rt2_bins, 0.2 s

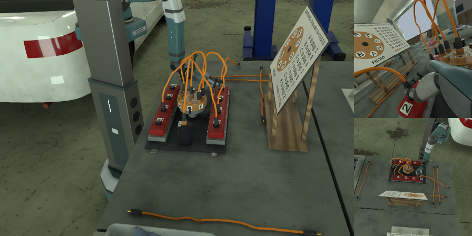R 42 -581 946, 51 -76 -40, -82 -57 5, 2, tips 17 34 124, 17 58 125, 6 46 63. Base. Camera -1193 -1202 1660, 68 49 -55, 54 -84 -7

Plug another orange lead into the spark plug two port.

0 128 128 128 128 128 128 255 128 128 128 128 128 128 128 128 128 128 128 128
